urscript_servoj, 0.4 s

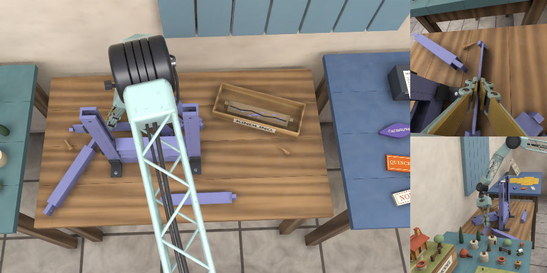R joints -2 72 79 46 48 69, 883 205 46, -13 53 -84, 95 -18 -26, 5. Torso joints 209. Camera 215 -14 1428, 36 -8 -93, -22 -98 0
servoj([-0.0284, 1.2513, 1.3833, 0.8097, 0.8299, 1.1960])
rq_move(248)
set_torso([0.209])

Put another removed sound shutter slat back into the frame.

servoj([-0.0264, 1.2067, 1.4125, 0.7987, 0.8380, 1.2110])
rq_move(255)
